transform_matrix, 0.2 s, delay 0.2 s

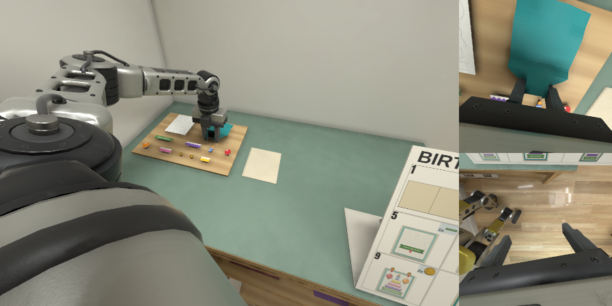R 319 -271 1037, 0 0 -100, 71 -71 0, 100. L 407 523 871, 0 0 -100, 52 -85 0, 33. Base. Head 49 44. Camera 94 62 1323, 47 55 -69, 75 -66 0
right matrix: 0.706 0.708 0.004 0.319 0.708 -0.706 0.002 -0.271 0.004 0.001 -1.000 1.037; gripper: 0.100
left matrix: 0.852 0.524 0.003 0.407 0.524 -0.852 -0.004 0.523 0.001 0.005 -1.000 0.871; gripper: 0.033
base: 0.000 0.000 0.000
head: 0.855 0.763

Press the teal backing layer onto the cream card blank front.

left matrix: 0.851 0.524 0.003 0.409 0.525 -0.851 -0.003 0.525 0.000 0.004 -1.000 0.880; gripper: 0.025
head: 0.853 0.762
